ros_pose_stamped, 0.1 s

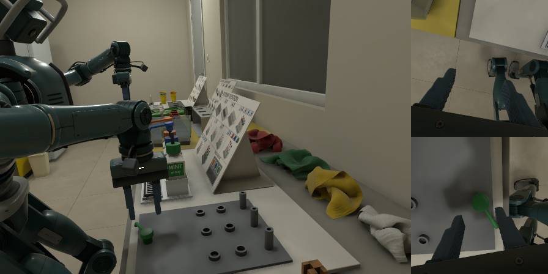R 298 -343 89, 1 -1 -100, -100 4 -1, 44. L 344 286 252, 1 0 -100, -18 -98 0, 65. Base. Camera 241 -903 392, 33 91 -26, 93 -36 -5
right_pose: {position: {x: 0.2979, y: -0.3426, z: 0.0895}, orientation: {x: -0.692, y: 0.722, z: -0.006, w: 0.002}}
right_gripper: {position: 0.0440}
left_pose: {position: {x: 0.3435, y: 0.2862, z: 0.2524}, orientation: {x: 0.996, y: -0.088, z: 0.003, w: 0.001}}
left_gripper: {position: 0.0651}
base: {forward: 0.0000, left: 0.0000, turn_left: 0.000}

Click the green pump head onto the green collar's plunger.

right_pose: {position: {x: 0.2959, y: -0.3482, z: 0.0754}, orientation: {x: -0.683, y: 0.730, z: -0.007, w: 0.000}}
left_pose: {position: {x: 0.3438, y: 0.2864, z: 0.2521}, orientation: {x: 0.996, y: -0.088, z: 0.003, w: 0.001}}
